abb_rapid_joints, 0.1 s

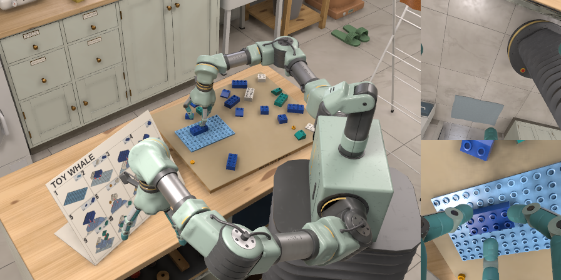R joints 93 72 -98 96 -122 95 6, 481 -470 961, 12 -2 -99, -98 16 -12, 41, tips 0 -30 147, 25 14 147, -24 14 147. L joints 123 36 -103 87 -107 123 -83, 508 220 1199, 0 0 -100, 0 -100 0, 142, tips 0 82 147, 71 -41 147, -71 -41 147. Torso joints 391. Base. Camera 300 1015 2253, 7 -73 -68, -99 -10 1
T_ROB_R: MoveAbsJ [93.4,71.6,-97.7,96.5,-122.0,95.0,6.2], vmax, fine, tool0;
T_ROB_R: g_MoveTo 41.5;
T_ROB_R: Set_thumb [0.0,-29.9,146.7];
T_ROB_R: Set_index [24.6,14.2,146.6];
T_ROB_R: Set_middle [-24.3,13.8,146.7];
T_ROB_L: MoveAbsJ [123.1,36.4,-102.6,86.7,-106.8,123.0,-83.2], vmax, fine, tool0;
T_ROB_L: g_MoveTo 142.1;
T_ROB_L: Set_thumb [0.0,82.0,146.6];
T_ROB_L: Set_index [71.1,-41.1,146.5];
T_ROB_L: Set_middle [-71.1,-41.0,146.5];
Set_torso [391.4];
Set_base [0.0,0.0,0.0];

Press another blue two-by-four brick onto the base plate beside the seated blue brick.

T_ROB_R: MoveAbsJ [93.1,74.9,-97.4,94.3,-122.3,95.4,7.5], vmax, fine, tool0;
T_ROB_R: g_MoveTo 83.5;
T_ROB_R: Set_thumb [0.0,-50.9,146.7];
T_ROB_R: Set_index [44.6,25.2,146.6];
T_ROB_R: Set_middle [-44.3,25.8,146.7];
